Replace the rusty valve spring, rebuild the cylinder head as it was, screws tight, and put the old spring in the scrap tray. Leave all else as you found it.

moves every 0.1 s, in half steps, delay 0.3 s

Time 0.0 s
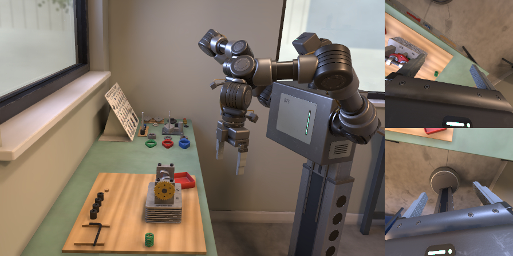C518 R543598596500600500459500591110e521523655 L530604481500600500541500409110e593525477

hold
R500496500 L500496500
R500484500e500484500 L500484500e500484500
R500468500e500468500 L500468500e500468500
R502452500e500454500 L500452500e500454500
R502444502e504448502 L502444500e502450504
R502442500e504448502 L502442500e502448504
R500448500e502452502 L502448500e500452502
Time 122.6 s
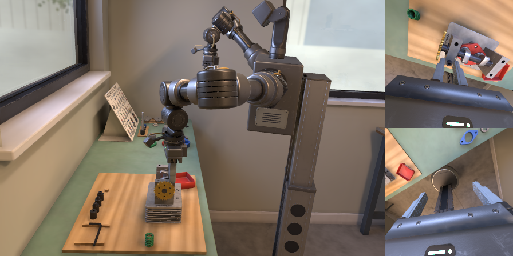C518 R520570650500600500522500598110e539495710 L486629503500600500494500600021e514540453

L500502500500634500500e500498500
L500500500500634500500
L500500500500634500500
L500500500500636500500e500498500
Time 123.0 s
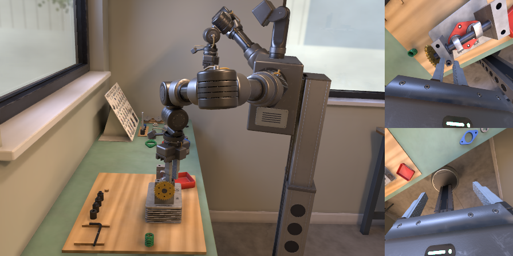C518 R520569650500600500522500598110e539495710 L486629503500600500574500567021e514540453

L502500500500620500479
L500498500500536500500
L500500500500440500500
L500500500500380500500e500498500
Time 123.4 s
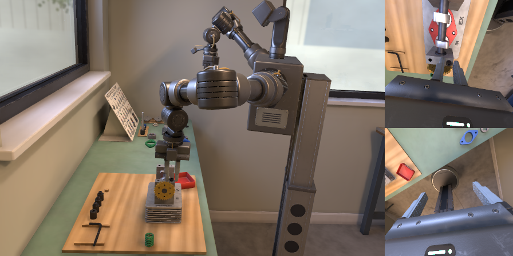C518 R520569650500600500522500598110e539495710 L487629503500600500599500484021e514540453

L500500500500368500500
L500500500500366500500
L500500500500364500500e500500500
L500500500500366500500
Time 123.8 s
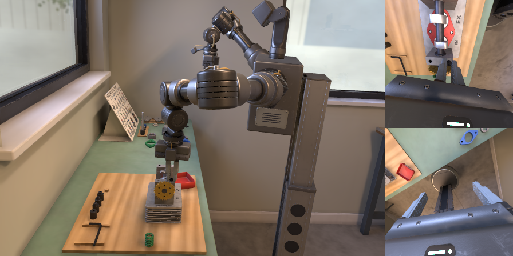C518 R520569650500600500522500598110e539495710 L486629503500600500600500498012e514540453

L500500500500366500500
L500500500500366500500e500500500
L500500500500364500500
L500500500500364500500
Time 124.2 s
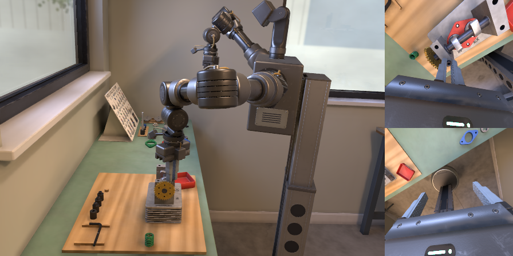C518 R520569650500600500522500598110e539495710 L486629503500600500564500577012e514540453

L500500500500364500500e500498498
L500500500500366500500
L500500500500366500500
L500500500502366500500e504500498
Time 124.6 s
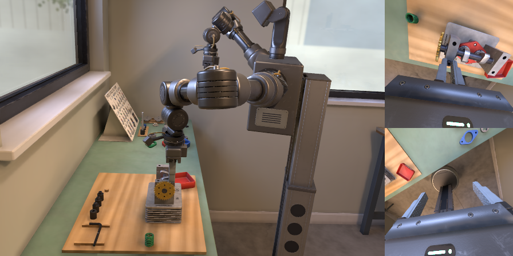C518 R520569650500600500522500598110e539495710 L486629503500600500480500598012e514540453

L500500500502366500500
L500500500500366500500
L500500500500364500500
L500500500500364500500e500498498
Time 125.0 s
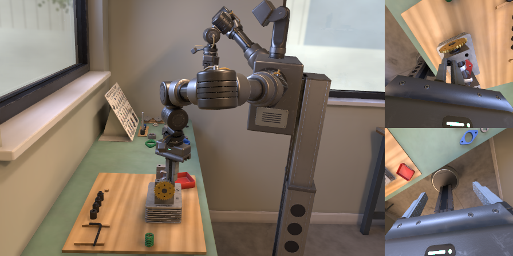C518 R520570650500600500522500598110e539495710 L486629503500600500411500546012e514540453

L500500500500364500500
L500500500500366500500
L500500500500366500500e500498500
L500500500502366500500
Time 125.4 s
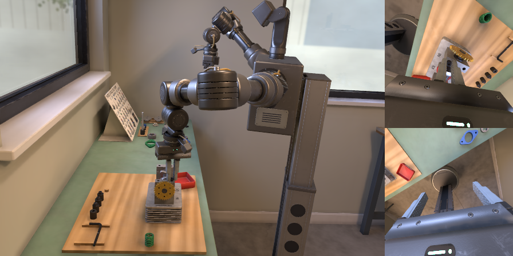C518 R520569650500600500522500598110e539495710 L487629503500600500409500459012e514541453

L500500500502374500500
L500500500500416500500
L500500500500462500500
hold
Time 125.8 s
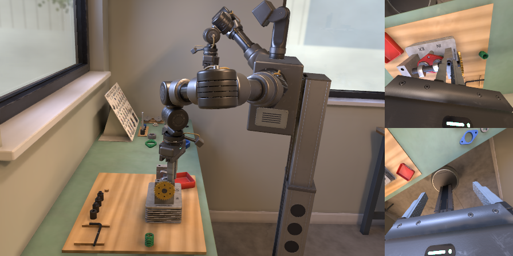C518 R520570650500600500522500598110e539495710 L487628503500600500475500403012e514540453

hold
hold
L500500500500550500510e500494500
L500500500500600500500
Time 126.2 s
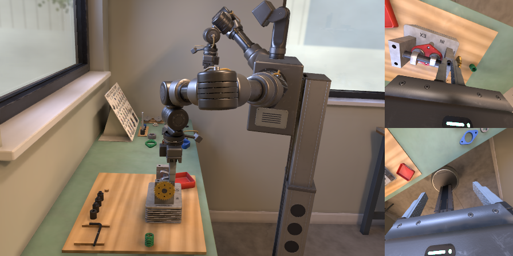C518 R520569650500600500522500598110e539495710 L487628503500600500513500401012e514541453

L500500500500632500500
L500500500500634500500e500500500
L500500500500634500500
L500500500500634500500
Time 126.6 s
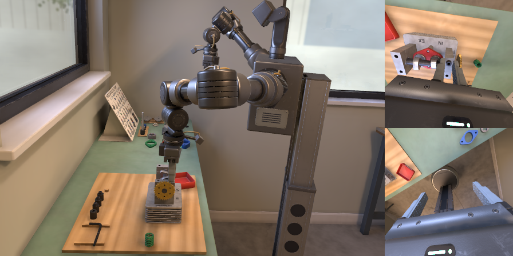C518 R520569650500600500522500598110e539495710 L486628503500600500483500402022e514540453

L502500500500634500500e500498502
L502500500500634500500
L500500500500636502500
L500500500500634502500e500498502
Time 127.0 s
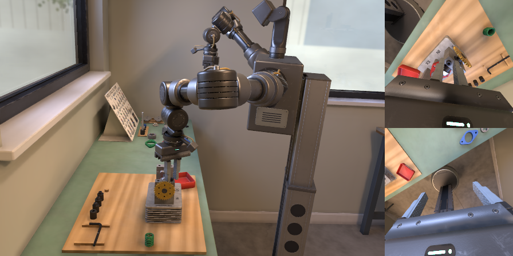C518 R520569650500600500522500598110e539495710 L486629503500600500412500452022e514541453

L500500500500636500500
L500500500500636500500
L500500502500634500500
L500500500500632502500e500498502
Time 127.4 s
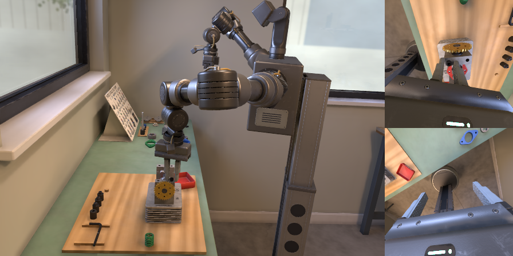C518 R520569650500600500522500598110e539495710 L487629503500600501407500538022e514540453

L500500500500634502500
L500500500500636502500
L502500500500636500500
L500500500500634500500e498496504
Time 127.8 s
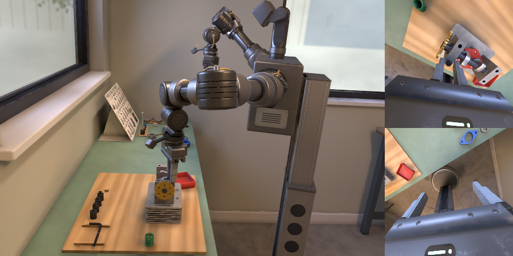C518 R520569650500600500522500598110e539495710 L486629503500600500472500596022e514540453

L500500500500632500500
L500500500500632500500
L502500500500634500500
L500500500500634500500e500498498
